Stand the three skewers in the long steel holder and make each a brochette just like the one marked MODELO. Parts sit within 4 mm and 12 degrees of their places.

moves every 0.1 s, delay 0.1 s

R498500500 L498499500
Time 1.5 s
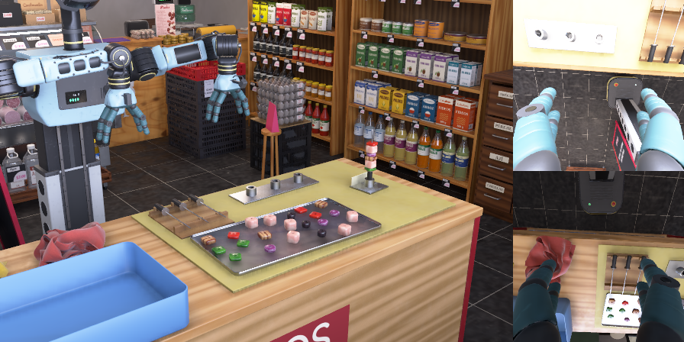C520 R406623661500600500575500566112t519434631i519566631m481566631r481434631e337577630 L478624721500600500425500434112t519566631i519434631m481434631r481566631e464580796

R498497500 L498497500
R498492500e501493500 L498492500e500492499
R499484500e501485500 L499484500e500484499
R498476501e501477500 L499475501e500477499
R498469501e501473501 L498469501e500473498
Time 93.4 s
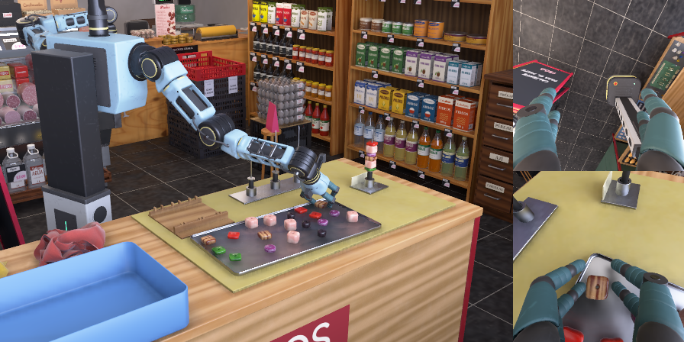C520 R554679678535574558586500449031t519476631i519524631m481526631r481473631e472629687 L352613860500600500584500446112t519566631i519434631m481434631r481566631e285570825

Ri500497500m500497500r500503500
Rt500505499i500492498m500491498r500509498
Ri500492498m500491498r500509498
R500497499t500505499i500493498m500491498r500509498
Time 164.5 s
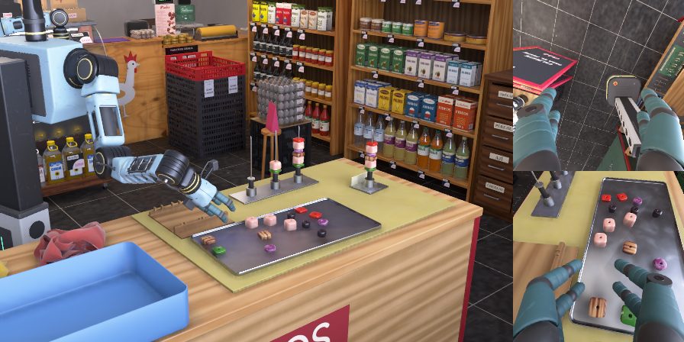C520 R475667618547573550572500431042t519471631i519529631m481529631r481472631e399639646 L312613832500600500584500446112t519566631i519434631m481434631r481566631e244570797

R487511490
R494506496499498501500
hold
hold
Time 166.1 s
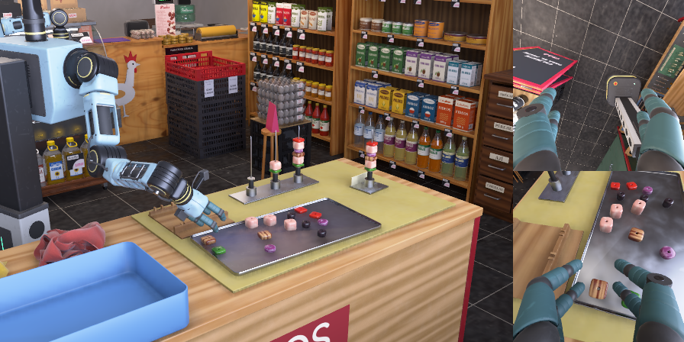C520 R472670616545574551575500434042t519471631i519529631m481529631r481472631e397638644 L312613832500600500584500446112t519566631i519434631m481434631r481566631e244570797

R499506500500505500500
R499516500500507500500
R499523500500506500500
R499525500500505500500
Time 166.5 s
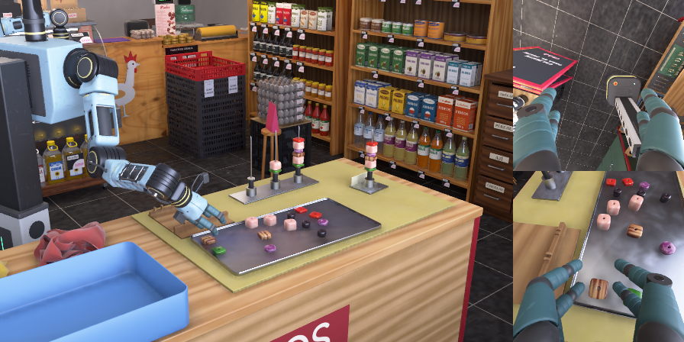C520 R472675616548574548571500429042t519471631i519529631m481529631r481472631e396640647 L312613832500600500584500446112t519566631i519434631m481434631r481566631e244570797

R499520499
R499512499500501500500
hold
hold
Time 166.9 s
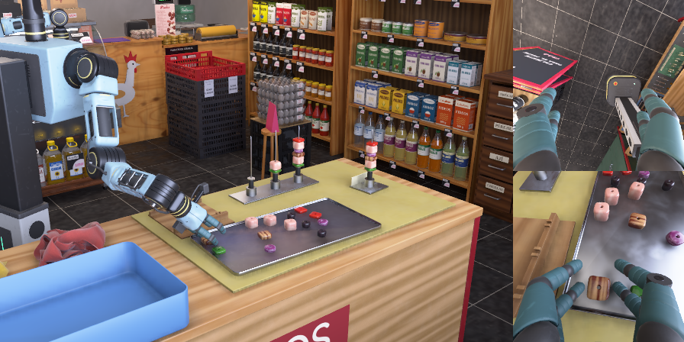C520 R472679616549573547569500428042t519471631i519529631m481529631r481472631e396641648 L312613832500600500584500446112t519566631i519434631m481434631r481566631e244570797

hold
Rr500499501
Rt500505500i500496500m500496500r500504500
hold
Rt500505500i500496500m500496500r500504500
Rt500504500i500496500m500496500r500504500
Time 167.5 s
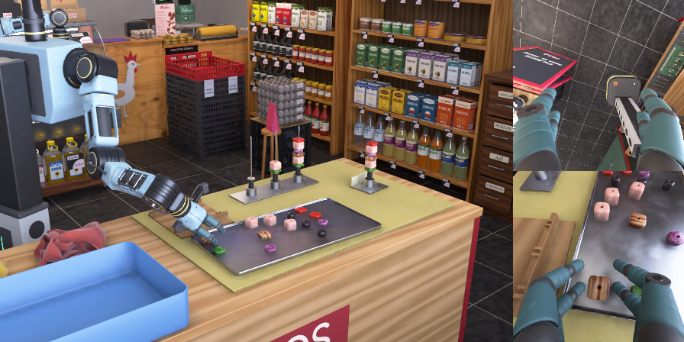C520 R472679616549574547569500428035t519475631i519526631m481527631r481473631e396641648 L311613832500600500584500446112t519566631i519434631m481434631r481566631e244570797

Ri500496500m500496500r500504500
Rt500501500i500499500m500498500r500502500
Rt500504499i500494499m500493499r500507499
Rt500505499i500492498m500491498r500509498
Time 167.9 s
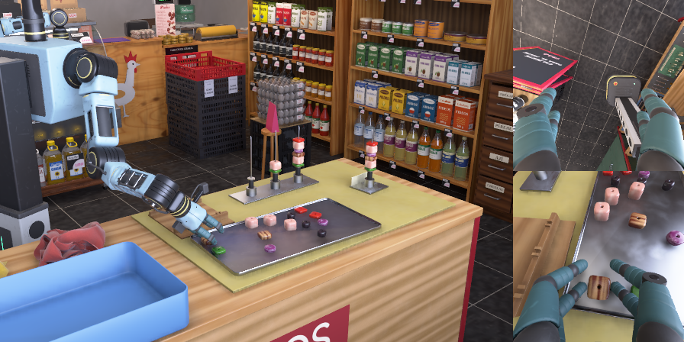C520 R472679616549574547569500428028t519479631i519522631m481525631r481475631e396641648 L311613832500600500584500446112t519566631i519434631m481434631r481566631e244570797

R500500500t500505499r500509498
R500492500t500497501i500503501m500499501r500502501
R502482501i500505502m500499501
R508473505500503500500
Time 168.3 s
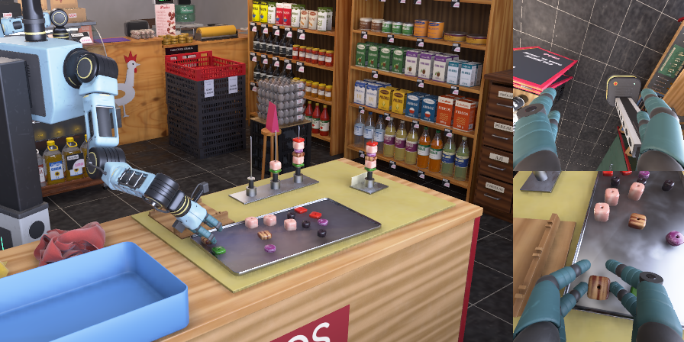C520 R472677616549574547569500428024t519479631i519520630m481524631r481477631e396641648 L312613832500600500584500446112t519566631i519434631m481434631r481566631e244570797

R516469512500506500500m500497500
R526469524501511500500r500503499
R535470534501515499500
R539472540500519499500m500497499
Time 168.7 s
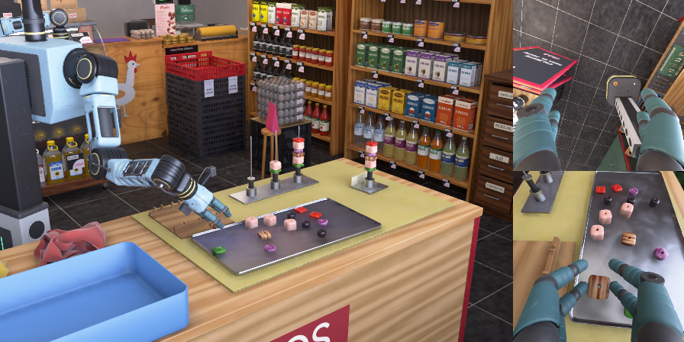C520 R480667623553574541561500420027t519478631i519522631m481524632r481477632e398643652 L312613832500600500584500446112t519566631i519434631m481434631r481566631e244570797

R540472543500521499500m500496499r500503499
R537473544500523499500
R534474544501523499500m500496499r500504499
R531474544501523499500
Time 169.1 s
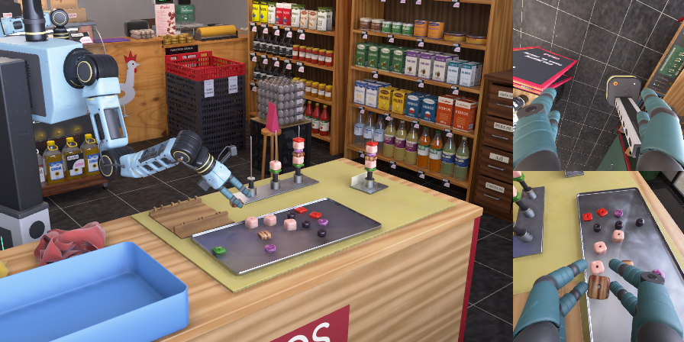C520 R494657638563574525537500407028t519478631i519522631m481523632r481477631e402646664 L312613832500600500584500446112t519566631i519434631m481434631r481566631e244570797

R529475543501523499500m500495498
R527476543500523499500
R525477543500523500500r500505499
R523477543500523500500
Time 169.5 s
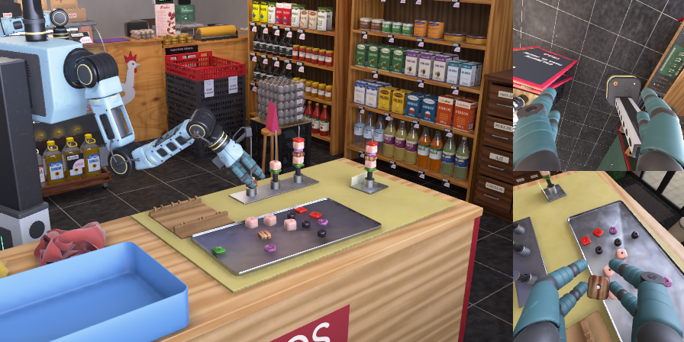C520 R504649653567574507510499401028t519478631i519522631m481523631r481477631e407647676 L312613832500600500584500446112t519566631i519434631m481434631r481566631e244570797

R522477544501523500500
R520476544500523499500m500495499
R519476545500523499500
R517476546500523500500r500506499
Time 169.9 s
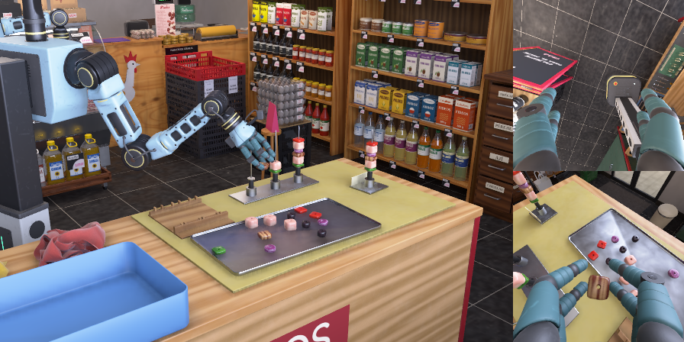C520 R511641668567574488482500402028t519478631i519522631m481523631r481477631e413644689 L312613832500600500584500446112t519566631i519434631m481434631r481566631e244570797

R517476548500523500500r500506498
R515475550500523500500
R514474553500523499500m500494499r500506498
R512474556500523499500
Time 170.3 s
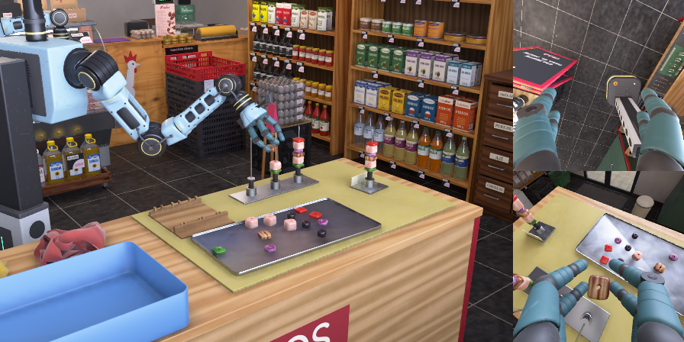C520 R517633686560574470456500410028t519478631i519522631m481523631r481477631e421637702 L312613832500600500584500446112t519566631i519434631m481434631r481566631e244570797

R510475558500522499500e523467534
R508479556500519499500
R505484550500516500500r500506499
R502493537500511500500
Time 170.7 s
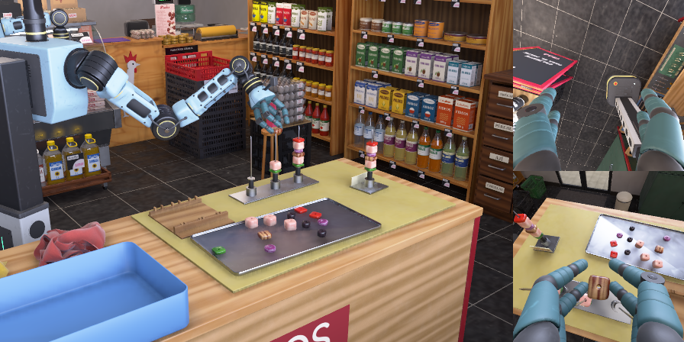C520 R519626705551573456435499424028t519478631i519522631m481523631r481477631e428625713 L312613832500600500584500446112t519566631i519434631m481434631r481566631e244570797

R500501524500507500500m500493499
R499505512
R499504505m500493498
Rr500507498
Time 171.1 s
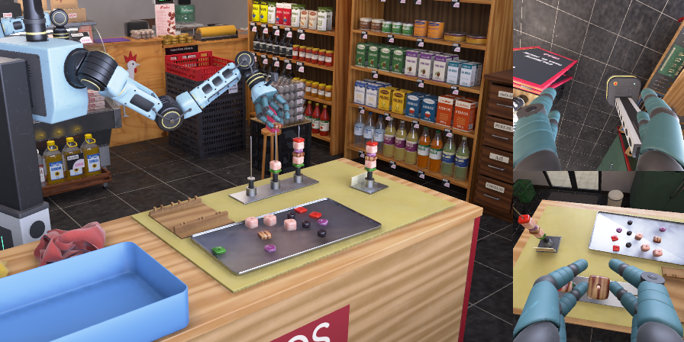C520 R519626712549573452430499428028t519478631i519522631m481523632r481477631e429622716 L312613832500600500584500446112t519566631i519434631m481434631r481566631e244570797

R500501499501500500500m500493498
R500500499
Rm500493498
hold
Rr500508498
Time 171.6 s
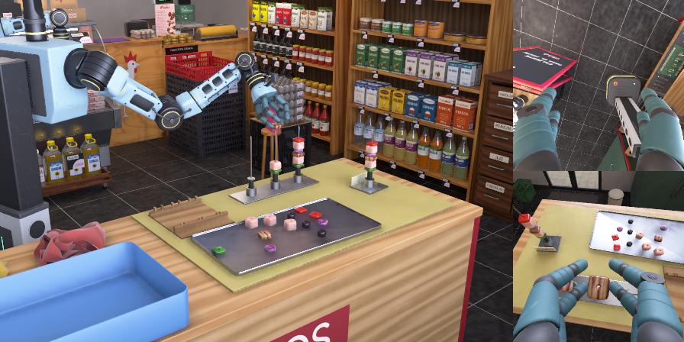C520 R519627712548574453430500428028t519478631i519522631m481522631r481477631e429622716 L312613832500600500584500446112t519566631i519434631m481434631r481566631e244570797

hold
R499500498
hold
R499499498
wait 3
R499506499
R499513499r500509498
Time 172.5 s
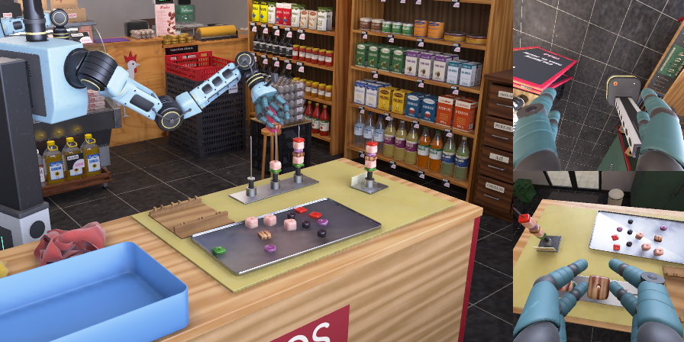C520 R519626712548574453430500428028t519478631i519522631m481522631r481477631e429622716 L312613832500600500584500446112t519566631i519434631m481434631r481566631e244570797

R499519499m500492497
R500522499
R500532499
R500542499
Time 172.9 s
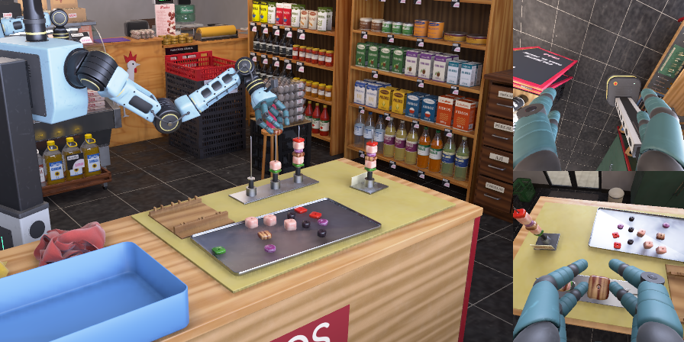C520 R519633712549574453430500428028t519478631i519522631m481522631r481478631e427625715 L312613832500600500584500446112t519566631i519434631m481434631r481566631e244570797

R499550499
R499552498m500492498
R499544498r500509497
R499531499
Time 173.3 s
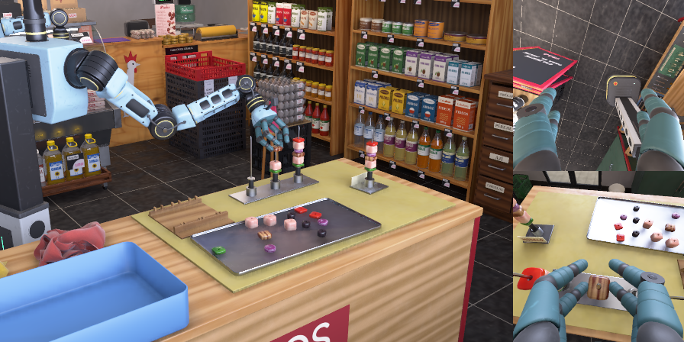C520 R519650712548574453430499428028t519478631i519522631m481522631r481478631e423630713 L312613832500600500584500446112t519566631i519434631m481434631r481566631e244570797

R499516499
hold
R499502499500500500500
Rm500491498
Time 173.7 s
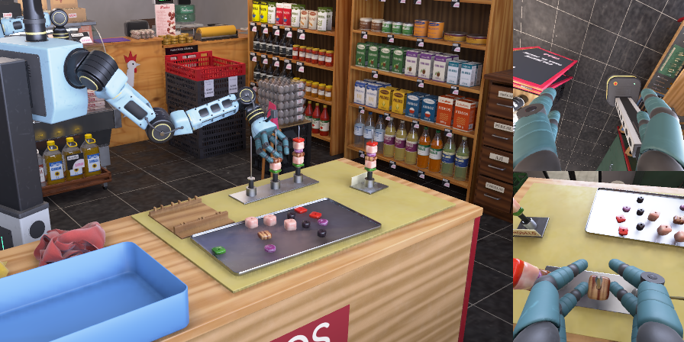C520 R519656712549573453430500428028t519478631i519522631m481523631r481478631e422631712 L311613832500600500584500446112t519566631i519434631m481434631r481566631e244570797

hold
Rt500494500i500506500m500497499r500503499
Rm500498499r500502499
Rt500496500m500499499r500501499
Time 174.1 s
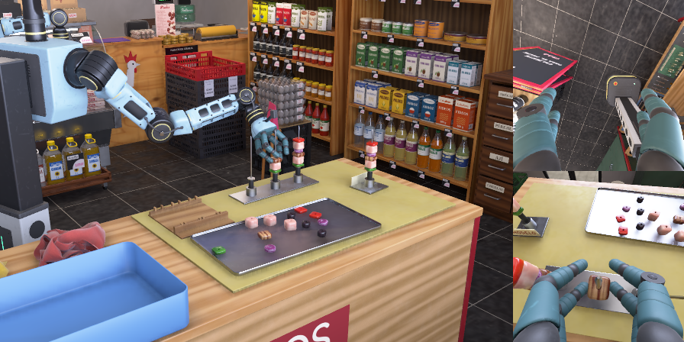C520 R519656712549573453430500428033t519475631i519524631m481523631r481478631e422631712 L312613832500600500584500446112t519566631i519434631m481434631r481566631e244570797

Rm500499499r500500499
R500498498m500500499r500500499
R500489499r500499500
R500477499m500501500r500499500
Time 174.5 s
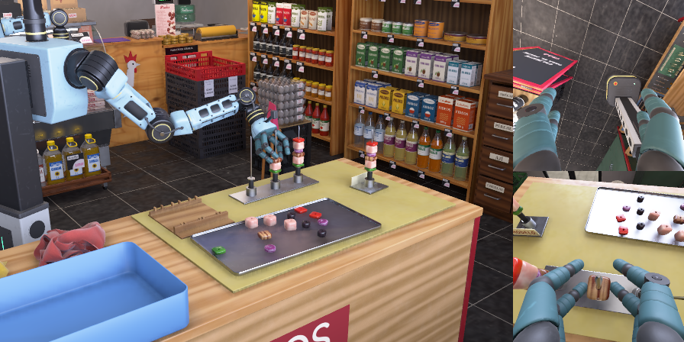C520 R519655712548573453430500428039t519473631i519528631m481524630r481476630e422631712 L312613832500600500584500446112t519566631i519434631m481434631r481566631e244570797

R499459499m500501501r500498501
R499446499m500502501r500498501
R500440498m500502501r500497501
R501444494500498500500
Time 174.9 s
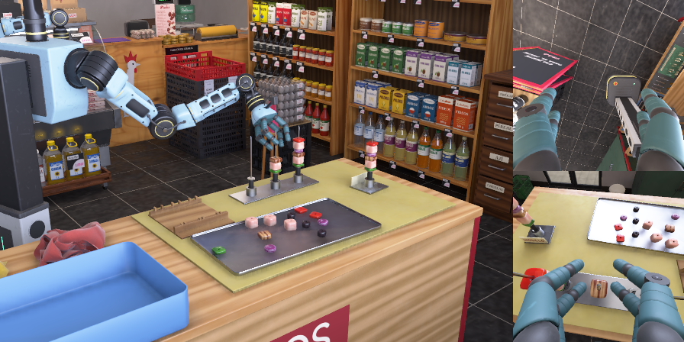C520 R519639712549573453431500428039t519473631i519528631m481526631r481474631e425627715 L312613832500600500584500446112t519566631i519434631m481434631r481566631e244570797

R502458483499496500500m500502500e511492496
R504475469499494499500
R505493453499492499500
R506507442499490499500
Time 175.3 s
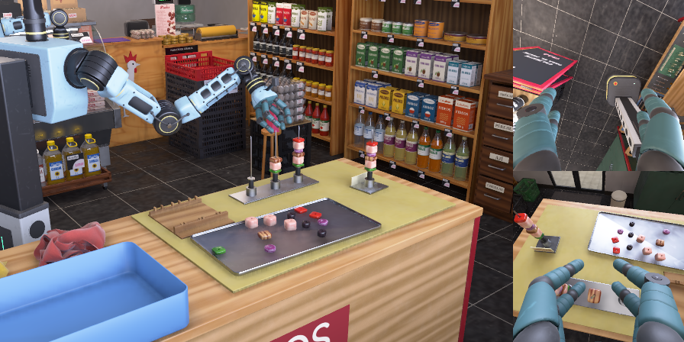C520 R521628704552573456435500424039t519473631i519528631m481528631r481473631e428626712 L312613832500600500584500446112t519566631i519434631m481434631r481566631e244570797

R504517435499488498500
R503522434499486498500
R501524434499485498500
R500525434498484498500e485523460
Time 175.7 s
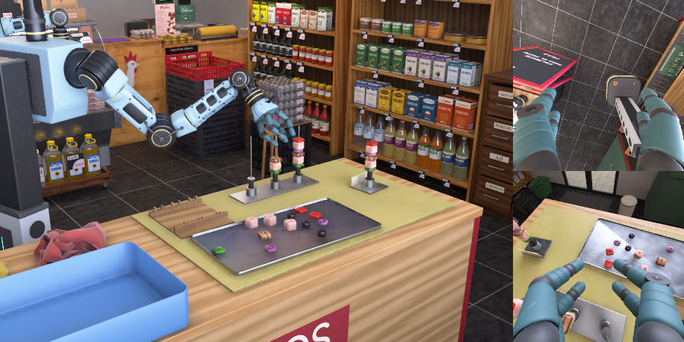C520 R523635681560572464449500414039t519473631i519528631m481528631r481473631e424635700 L312613832500600500584500446112t519566631i519434631m481434631r481566631e244570797

R498526435498484498500e484520459
R497526435499484497500e484517458
R496526435499483497500
R495526434499483497500
